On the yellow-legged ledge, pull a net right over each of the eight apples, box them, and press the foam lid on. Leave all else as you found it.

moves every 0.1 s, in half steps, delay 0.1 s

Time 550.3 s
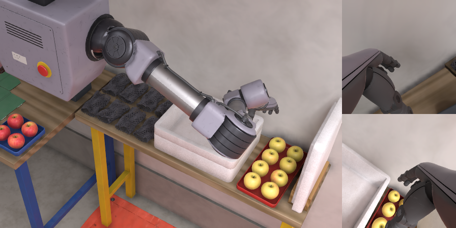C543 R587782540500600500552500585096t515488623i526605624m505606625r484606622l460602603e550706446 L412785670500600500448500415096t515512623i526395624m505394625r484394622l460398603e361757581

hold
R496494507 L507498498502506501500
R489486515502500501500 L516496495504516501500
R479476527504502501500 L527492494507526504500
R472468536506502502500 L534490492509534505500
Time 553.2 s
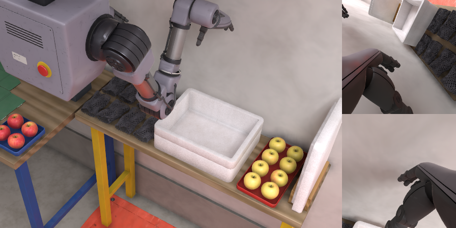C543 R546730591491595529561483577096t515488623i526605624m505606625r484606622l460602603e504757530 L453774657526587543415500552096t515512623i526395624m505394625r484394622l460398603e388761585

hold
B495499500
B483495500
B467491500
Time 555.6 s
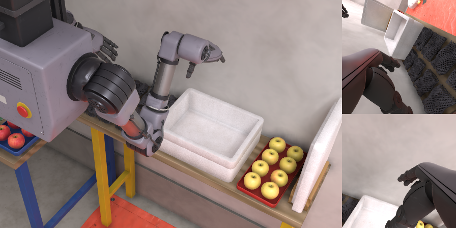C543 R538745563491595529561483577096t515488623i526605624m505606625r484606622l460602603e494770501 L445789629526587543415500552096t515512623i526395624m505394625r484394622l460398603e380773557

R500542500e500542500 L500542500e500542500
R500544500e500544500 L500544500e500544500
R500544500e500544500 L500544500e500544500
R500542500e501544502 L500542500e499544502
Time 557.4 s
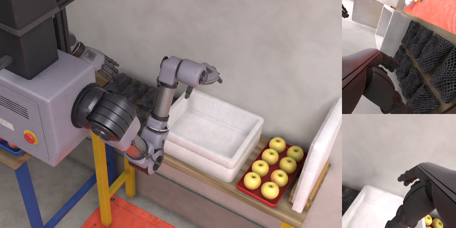C543 R538765563491595529561483577096t515488623i526605624m505606625r484606622l460602603e495791502 L445809629526587543415500552096t515512623i526395624m505394625r484399622l461400604e380795557

Lr504553453l512561473
Lr502528451l508541454
Lr500506471l502515460
hold
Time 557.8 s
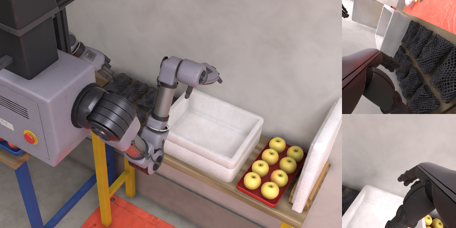C543 R538765563491595529561483577096t515488623i526605624m505606625r484606622l460602603e495791502 L445809629526587543415500552096t515512623i526395624m505394625r489459573l473463571e380795557

Lr500500496l500500494
Lr500500498
Rr501494501l500499500
Rr503467498l504482506
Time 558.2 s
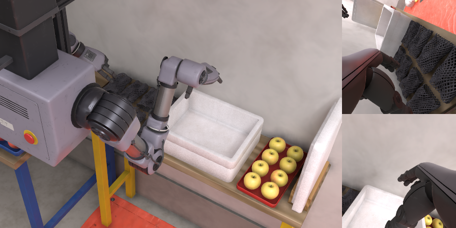C543 R538765563491595529561483577096t515488623i526605624m505606625r484606622l460602603e495791502 L445809629526587543415500552096t515512623i526395624m505394625r489460566l473463560e380795557

Rr505439474l510452499
Rr504446453l512439473
Rr502472451l508459454
Rr500494471l502485460
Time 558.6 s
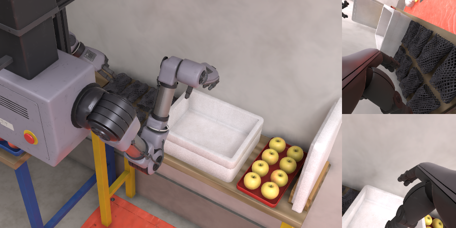C543 R538765563491595529561483577096t515488623i526605624m505606625r489542586l473542590e495791502 L445809629526587543415500552096t515512623i526395624m505394625r489460566l473463560e380795557

hold
Rr500500496l500500494
R505500518495500503500r500500498 L509506517498500501500t500497501i500503501m500503500
R518502558487500509500 L527520550490500505500t500494501i499506501m500507500
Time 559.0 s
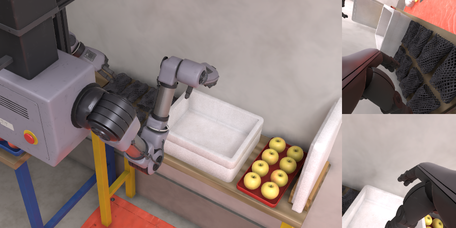C543 R538765563490596528561484577096t515488623i526605624m505606625r489540567l473537560e495791503 L445809630526587542415500552096t515512623i526395625m505394625r489460566l473463560e381795558

R528500594479500513500 L546530581483500509500t500491501i499509501m500510500
R530498607476500516500 L555530594479500513500t500496501i500505500m500505500
R525498602477502514500 L551530587479500513500t500496500i500503500m500504500
R520500592478502512500 L546528575482500511500t500492501i500502500m500503500r500500499l500499499
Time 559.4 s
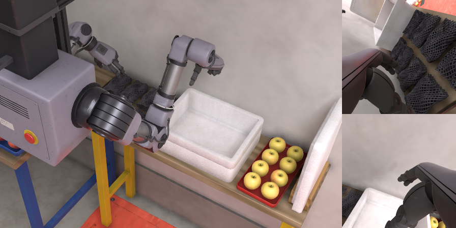C543 R543765582480597513562503578096t515488623i526605624m505606625r489540566l473537560e499778521 L455816646519594530415501552086t515504625i525404626m505403625r489460566l473463560e397784575

R514498584478502510500 L544524568484500512500t500501500i500500499m500501500r500501500
R508498555486500506500 L530512547489500509500t500500499i500501500m500501500r500501500
R503498524 Lt500491501i500504501m500505500r500500499
Lt500502499i500501500m500501500r500499500l500500501
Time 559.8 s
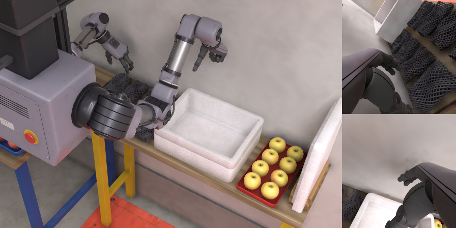C543 R545764594475597502562514577096t515488623i526605624m505606625r489540566l473537560e501768530 L461819656514597521415500553082t515502625i525405625m505405625r489461566l473462559e407771586

R499502498 L497504495t500502500i500499500m500499500
Lm500497500r500500501
L501510502502496499500
L498528499500494500500
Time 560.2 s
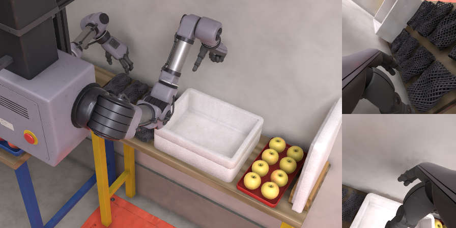C543 R545765594475597502562514577096t515488623i526605624m505606625r489540566l473537560e501768530 L461820656513597522414500552082t515502625i525405626m505405625r489460566l473462560e407771586

L494544498500492500500
L496548501500494500500
L498548501500496500500
L500542500
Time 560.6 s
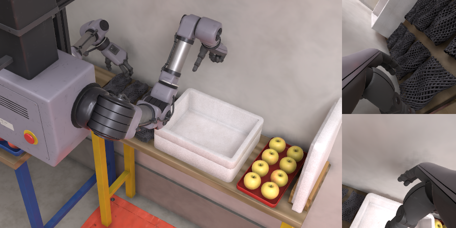C543 R545765594475597502562514577096t515488623i526605624m505606625r489540566l473537560e501768530 L460829655512597522412500548082t515502625i525405626m505405625r489460566l473462560e407771585

L500538500
L500534500
L500528500
L500522500
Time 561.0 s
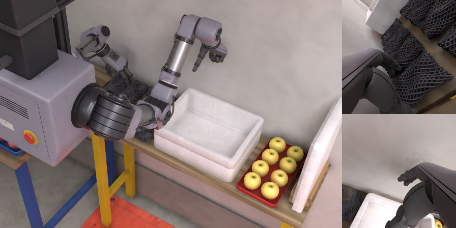C543 R545765594475597502562514577096t515488623i526605624m505606625r489540566l473537560e501768530 L460836655512597522412500548082t515502625i525405626m505405625r489460566l473462560e408769586

L500514500
hold
hold
hold
hold
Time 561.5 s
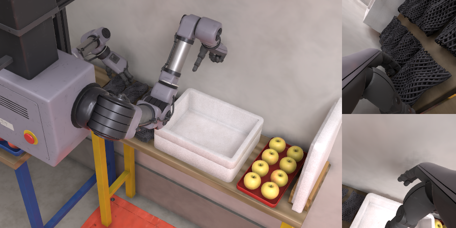C543 R545765594475597502562514577096t515488623i526605624m505606625r489540566l473537560e501768530 L460838655512597522412500548082t515502625i525405626m505405625r489460566l473462560e409769587

Lt500499500i500502500m500503500
Lt500496500i500505500m500506500
Lt500492500i499508500m500509500
Lt500490500i499510500m500510500
Lt500491500i499511500m500511500
Lt500491500i499511500m500511500
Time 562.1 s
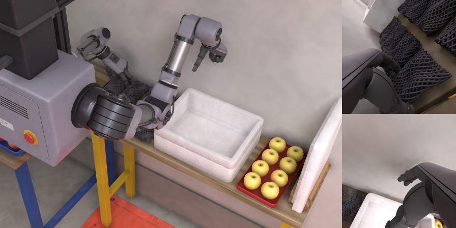C543 R545765594475597502562514577096t515488623i526605624m505606625r489540566l473537560e501768530 L460838655512597522412500548066t515494625i524413626m505414625r489460566l473462560e409769587

Lt500491500i499511500m500511500
Lt500491500i499510500m500511500
Lt500491500i499511500m500511500
Lt500490500i499511500m500511500
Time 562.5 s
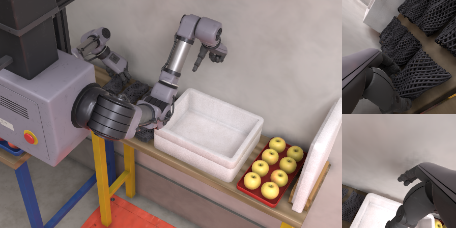C543 R545765594475597502562514577096t515488623i526605624m505606625r489540566l473537560e501768530 L460838655512597522412500548038t515482625i523428626m505430625r489460566l473462560e409769587

Lt500489500i499507500m500505500
Lt500489500i499506500m500505500
Lt500494498i500505499m500504499
Lt502477492i499515495m500514495r500500498l500500498
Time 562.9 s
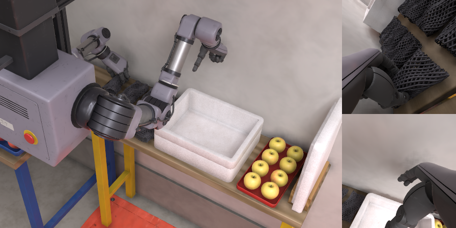C543 R545765594475597502562514577096t515488623i526605624m505606625r489540566l473537560e501768530 L460838655512597522412500548019t515471625i522437626m505437626r489460566l473462560e409769587

L500494500t504465483i498522491m500520490r500500497
L500480500t503473487i499516494m500515493r500500497l500500497
L500464500498498499500t503480491i499513495m500509496r500500497
L503450497494494500500t502485494i499511496m500507497r500500497l500500498
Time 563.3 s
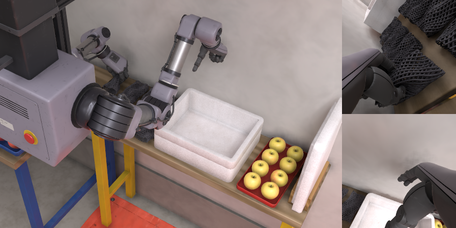C543 R545765594475597502562514577096t515488623i526605624m505606625r489540566l473537560e501768530 L460836655512597522412500548000t515460622i521445624m505447622r489460564l473462558e408769586

L511444493485490502500t502489496i499509497m500505498r500500497l500500498
L522446482475486501500t501494498i499507498m500504499r500500497l500500498
L531454474466482500500t500497500i500505499m500502500r500499497l500500498
L536464465464478502500t500499500r500499497l500499498
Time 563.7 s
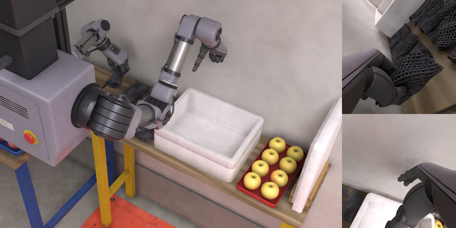C543 R545765594475597502562514577096t515488623i526605624m505606625r489540566l473537560e501768530 L463825653511599511409505540000t515461622i521445625m505447624r489460559l473462555e409769586

L539472460464478502500t500499500i500504499m500501500l500499498
L543480455464480502500t500499500i500503499m500501500r500499500
L543482455466480502500t500500501r500499502l500500501
L543480457466480502500i500502500r500500503l500500502
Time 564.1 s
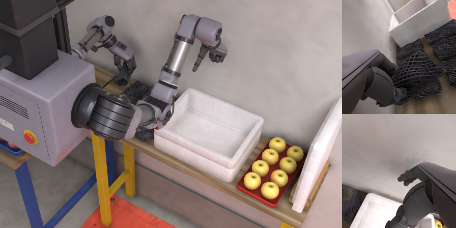C543 R545765594475597502562514577096t515488623i526605624m505606625r489540566l473537560e501768530 L471819643509599487404512524003t515464624i521446625m505447624r488459557l473461553e413769585

L545480455464480502500r500501503l500501503
L546482458463480503500r500501503
L548482460463480503500i500502500m500501501r500501503l500501502
L549480463466480502500
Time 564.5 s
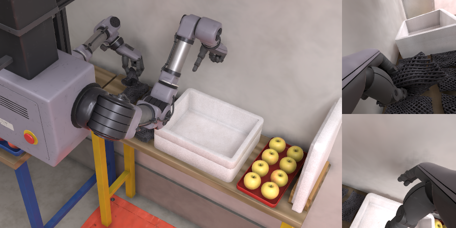C543 R545765594475597502562514577096t515488623i526605624m505606625r489540566l473537560e501768530 L480815633510593464401513506003t515465625i521447625m505447624r489459561l473462556e417768583

L548482465466480502500r500500502l500500502
L551482463465480504500i500502499
L550480467465480504500m500501499
L554478468465480504500
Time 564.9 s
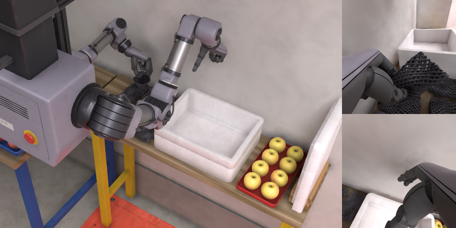C543 R545765594475597502562514577096t515488623i526605624m505606625r489540566l473537560e501768530 L490811625514582444401510489003t515465625i521447625m505448626r489460564l473462558e421766581

L553480470466480502500r500500501
L552480468465480504500i500502500m500501500
L550482467463480503500
L550484465463480503500
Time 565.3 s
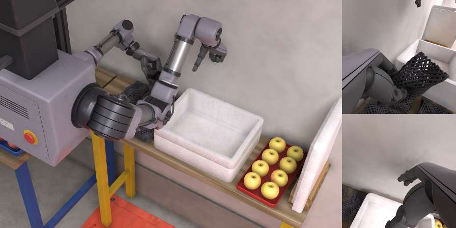C543 R545765594475597502562514577096t515488623i526605624m505606625r489540566l473537560e501768530 L500806619520568430403504476003t515465625i521447626m505448625r489460564l473462558e424765580

L550484465463480503500
L550484465465480504500
L550484467465482504500
L550484465463482503500
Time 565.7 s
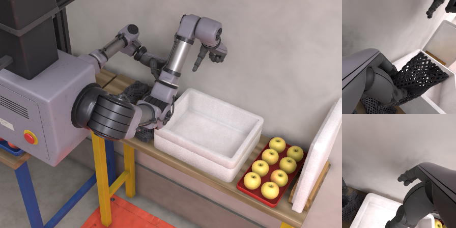C543 R545765594475597502562514577096t515488623i526605624m505606625r489540566l473537560e501768530 L510802611529550418407493463003t515465625i521448626m505448625r489460565l473462558e428766577

L550484465463482503500
L550486465463482503500
L547486468465482504500
L542488473470484503500
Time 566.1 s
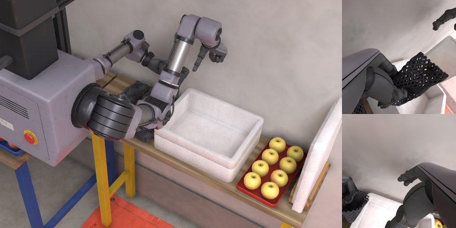C543 R545765594475597502562514577096t515488623i526605624m505606625r489540566l473537560e501768530 L522798603540526412414477455003t515465625i521448626m505448625r489460565l473462558e432767571

L529490480479488502500
L516496488
hold
L499500502500500500500
